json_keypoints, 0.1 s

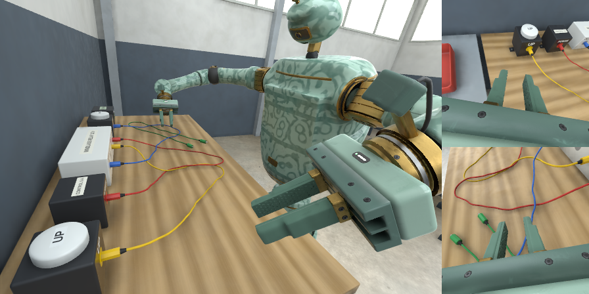R 512 -311 85, 8 80 -60, 100 -9 1, 27. L 530 425 216, 75 -33 -58, -40 -91 1, 26. Base. Camera 656 555 369, -40 -82 -40, -91 40 10
{"right": {"points": [503.0, -407.1, 156.4, 488.7, -309.1, 84.7, 535.7, -313.2, 85.2]}, "left": {"points": [440.1, 465.3, 285.1, 520.3, 404.1, 216.1, 539.0, 446.6, 215.9]}, "base": [0.0, 0.0, 0.000]}

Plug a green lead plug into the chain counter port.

{"right": {"points": [498.6, -397.6, 149.9, 468.2, -303.2, 78.3, 515.3, -299.6, 78.7]}, "left": {"points": [440.1, 465.1, 285.2, 520.2, 403.9, 216.2, 539.0, 446.4, 216.0]}, "base": [0.1, 0.0, 0.000]}
